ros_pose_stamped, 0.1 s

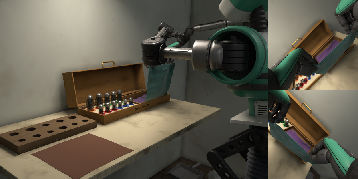R 615 -237 1033, -1 1 -100, 96 27 0, 0, tips 14 38 126, 20 50 126, 4 50 126, -13 47 122, -27 49 109. L 598 -45 1033, 0 0 -100, -99 11 0, 0, tips 15 -38 125, 21 -52 126, 4 -49 126, -12 -47 122, -28 -49 110. Base. Camera -295 1065 1209, 66 -72 -21, -73 -68 2
right_pose: {position: {x: 0.6146, y: -0.2369, z: 1.0330}, orientation: {x: -0.606, y: -0.796, z: -0.001, w: 0.005}}
right_gripper: {position: 0.0000}
right_thumb: {thumb_x: 0.0135, thumb_y: 0.0383, thumb_z: 0.1256}
right_index: {index_x: 0.0201, index_y: 0.0503, index_z: 0.1256}
right_middle: {middle_x: 0.0036, middle_y: 0.0499, middle_z: 0.1255}
right_ring: {ring_x: -0.0127, ring_y: 0.0474, ring_z: 0.1220}
right_little: {little_x: -0.0273, little_y: 0.0492, little_z: 0.1090}
left_pose: {position: {x: 0.5984, y: -0.0447, z: 1.0331}, orientation: {x: -0.668, y: 0.744, z: 0.000, w: 0.000}}
left_gripper: {position: 0.0000}
left_thumb: {thumb_x: 0.0153, thumb_y: -0.0377, thumb_z: 0.1248}
left_index: {index_x: 0.0214, index_y: -0.0517, index_z: 0.1258}
left_middle: {middle_x: 0.0044, middle_y: -0.0489, middle_z: 0.1258}
left_ring: {ring_x: -0.0125, ring_y: -0.0470, ring_z: 0.1219}
left_little: {little_x: -0.0279, little_y: -0.0494, little_z: 0.1095}
base: {forward: 0.0000, left: 0.0000, turn_left: 0.000}

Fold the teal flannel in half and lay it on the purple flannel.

right_pose: {position: {x: 0.6252, y: -0.2372, z: 1.0326}, orientation: {x: -0.606, y: -0.796, z: -0.001, w: 0.004}}
right_thumb: {thumb_x: 0.0171, thumb_y: 0.0612, thumb_z: 0.1171}
right_index: {index_x: 0.0195, index_y: 0.0377, index_z: 0.1208}
right_middle: {middle_x: 0.0042, middle_y: 0.0450, middle_z: 0.1232}
right_ring: {ring_x: -0.0127, ring_y: 0.0473, ring_z: 0.1220}
right_little: {little_x: -0.0272, little_y: 0.0492, little_z: 0.1090}
left_pose: {position: {x: 0.6097, y: -0.0441, z: 1.0332}, orientation: {x: -0.668, y: 0.744, z: -0.002, w: 0.002}}
left_thumb: {thumb_x: 0.0171, thumb_y: -0.0574, thumb_z: 0.1173}
left_index: {index_x: 0.0200, index_y: -0.0399, index_z: 0.1208}
left_middle: {middle_x: 0.0047, middle_y: -0.0430, middle_z: 0.1226}
left_ring: {ring_x: -0.0125, ring_y: -0.0469, ring_z: 0.1219}
left_little: {little_x: -0.0278, little_y: -0.0493, little_z: 0.1095}
base: {forward: -0.0090, left: 0.0000, turn_left: 0.000}
